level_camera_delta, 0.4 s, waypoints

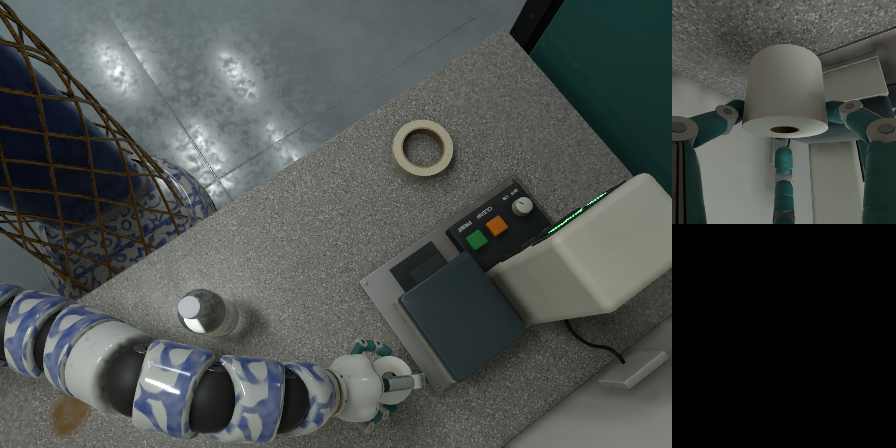R 96 818 -37, 67 74 6, 29 -34 90, 63, tips 0 -45 146, 39 25 146, -24 13 143. Camera 939, 0 97 24, 100 0 0

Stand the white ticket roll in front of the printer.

R486429610499494500485t500514498i488483496m500500500
